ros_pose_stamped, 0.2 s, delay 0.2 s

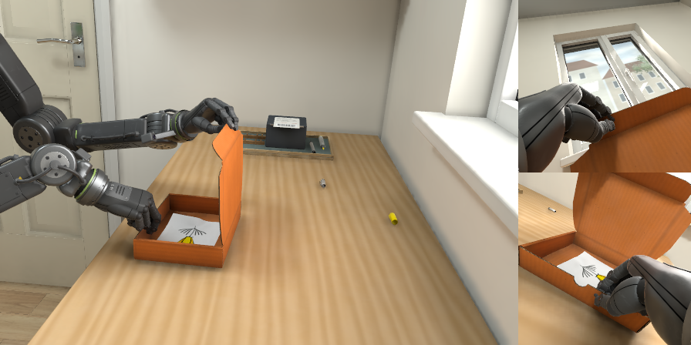R 500 -41 32, 22 33 -92, 98 -8 21, 0, tips 13 37 103, 20 45 105, 5 44 105, -9 36 47, -18 35 43. L 644 47 200, 72 -64 -27, -33 3 -94, 0, tips 15 -39 103, 20 -48 106, 5 -45 105, -9 -36 47, -18 -35 43. Base. Camera 674 -834 443, 3 94 -35, 100 -2 5
right_pose: {position: {x: 0.4996, y: -0.0413, z: 0.0316}, orientation: {x: -0.708, y: -0.677, z: -0.197, w: 0.042}}
right_gripper: {position: 0.0000}
right_thumb: {thumb_x: 0.0131, thumb_y: 0.0368, thumb_z: 0.1035}
right_index: {index_x: 0.0198, index_y: 0.0453, index_z: 0.1054}
right_middle: {middle_x: 0.0055, middle_y: 0.0441, middle_z: 0.1045}
right_ring: {ring_x: -0.0086, ring_y: 0.0360, ring_z: 0.0470}
right_little: {little_x: -0.0183, little_y: 0.0347, little_z: 0.0425}
left_pose: {position: {x: 0.6439, y: 0.0470, z: 0.1996}, orientation: {x: -0.394, y: 0.692, z: -0.574, w: 0.192}}
left_gripper: {position: 0.0000}
left_thumb: {thumb_x: 0.0148, thumb_y: -0.0395, thumb_z: 0.1026}
left_index: {index_x: 0.0201, index_y: -0.0485, index_z: 0.1057}
left_middle: {middle_x: 0.0051, middle_y: -0.0446, middle_z: 0.1052}
left_ring: {ring_x: -0.0086, ring_y: -0.0358, ring_z: 0.0470}
left_little: {little_x: -0.0183, little_y: -0.0350, little_z: 0.0429}
base: {forward: 0.0000, left: 0.0000, turn_left: 0.000}

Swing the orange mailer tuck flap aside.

right_pose: {position: {x: 0.5001, y: -0.0413, z: 0.0311}, orientation: {x: -0.708, y: -0.677, z: -0.196, w: 0.042}}
right_gripper: {position: 0.0001}
right_thumb: {thumb_x: 0.0191, thumb_y: 0.0749, thumb_z: 0.0764}
right_index: {index_x: 0.0141, index_y: 0.0220, index_z: 0.0922}
right_middle: {middle_x: 0.0032, middle_y: 0.0246, middle_z: 0.0905}
right_ring: {ring_x: -0.0089, ring_y: 0.0355, ring_z: 0.0468}
right_little: {little_x: -0.0179, little_y: 0.0348, little_z: 0.0429}
left_pose: {position: {x: 0.6441, y: 0.0466, z: 0.1873}, orientation: {x: -0.332, y: 0.661, z: -0.619, w: 0.263}}
left_thumb: {thumb_x: 0.0159, thumb_y: -0.0723, thumb_z: 0.0791}
left_index: {index_x: 0.0140, index_y: -0.0221, index_z: 0.0906}
left_middle: {middle_x: 0.0033, middle_y: -0.0228, middle_z: 0.0892}
left_ring: {ring_x: -0.0089, ring_y: -0.0352, ring_z: 0.0468}
left_little: {little_x: -0.0179, little_y: -0.0350, little_z: 0.0428}
base: {forward: -0.0001, left: 0.0000, turn_left: 0.000}
